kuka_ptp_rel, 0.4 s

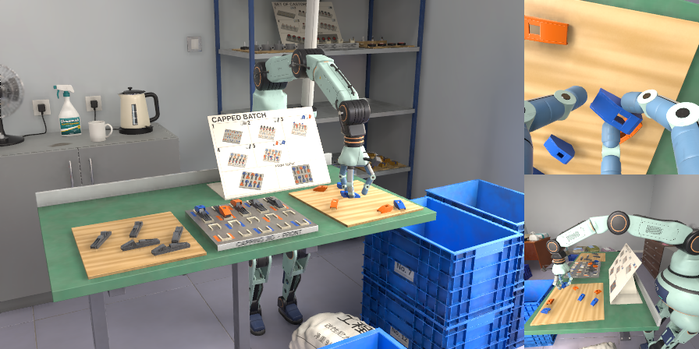R joints 4 67 44 2 63 102, 686 -48 71, 2 3 -100, -29 -96 -3, 32, tips 0 -34 147, 17 9 146, -16 9 147. Torso joints 311. Base. Camera 1990 -950 603, -87 39 -29, 42 91 -1

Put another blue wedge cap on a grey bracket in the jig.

PTP_REL {A1 7.38, A2 -8.43, A3 16.03, A4 0.30, A5 -6.77, A6 -41.21}
GRIP(17.4)
